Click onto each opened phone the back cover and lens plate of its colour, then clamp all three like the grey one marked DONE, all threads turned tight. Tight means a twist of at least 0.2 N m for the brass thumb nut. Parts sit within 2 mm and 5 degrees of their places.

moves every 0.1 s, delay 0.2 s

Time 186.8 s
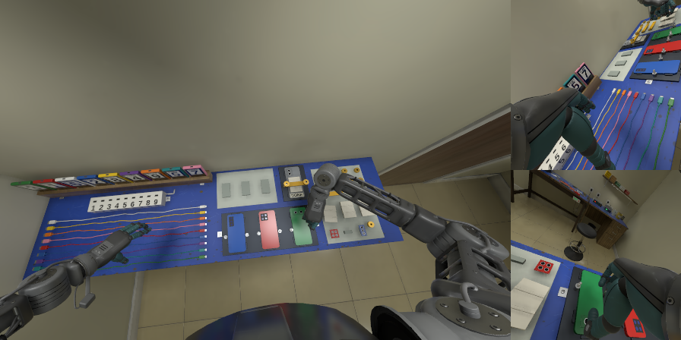C568 R558687272500600500474501404029t516517607i516577608m506544574r490540566e625617244 L393668243501600500457500410096t515512623i521394624m504394625r487393622e368547172 E491569

R516501491500519500500
R517501491500519500500
R517500491500518500500
R516500490500518500500
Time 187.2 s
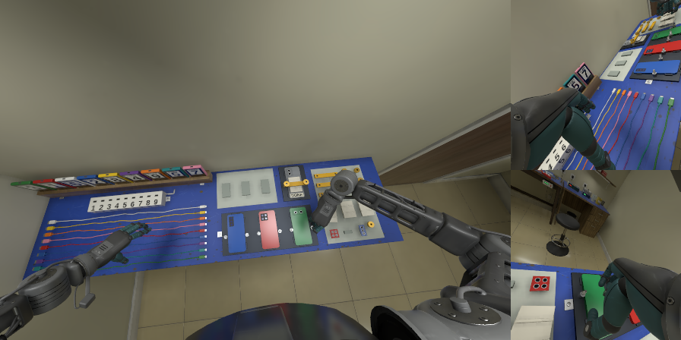C568 R565688268501600500449500414029t516516607i516577608m506544574r490540566e634608237 L393668243501600500457500410096t515512623i521394624m504394625r487393622e368547172 E491569

R516500490500519500500
R516500490500519501500
R517500491500518501500
R517500491500518500500
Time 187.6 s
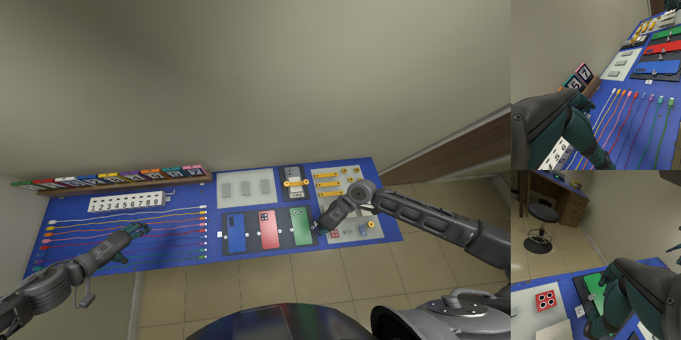C568 R571687264501600500428500431029t516516607i516577608m506544574r490540566e641594233 L393668243501600500457500410096t515512623i521394624m504394625r487393622e368547172 E491569

R516500491500519500500
R516500490500519500500
R516500490501518500500
R516502491501518500500
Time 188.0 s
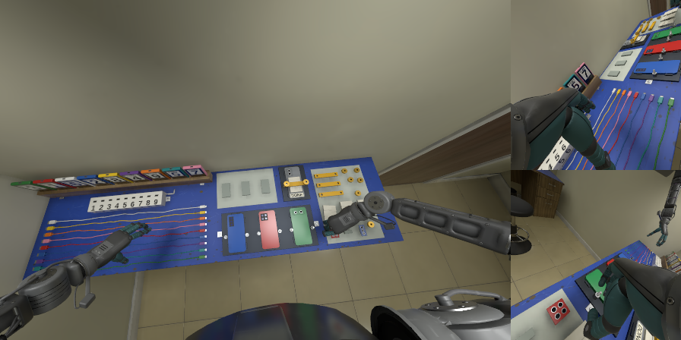C568 R578687260500600500412500453029t516516607i516577608m506544574r490540566e644578233 L393668243501600500457500410096t515512623i521394624m504394625r487393622e368547172 E491569

R515505492500517500500
R514517492500515500500
R511528493500512500500
R507529495500508500500
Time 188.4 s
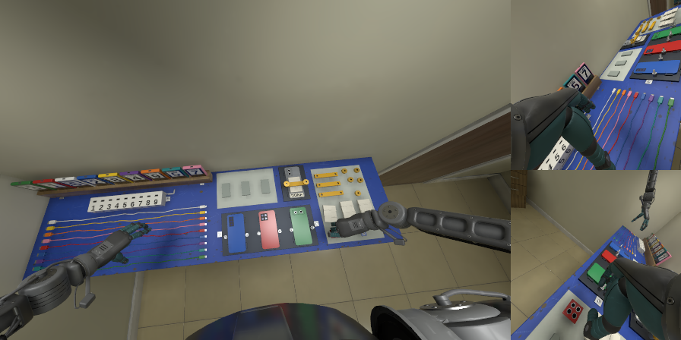C568 R585689256500600500403500477029t516516607i516577608m506544574r490540566e644566235 L393668243501600500457500410096t515512623i521394624m504394625r487393622e368547172 E491569

R503521498500505500500
R502511499
hold
hold
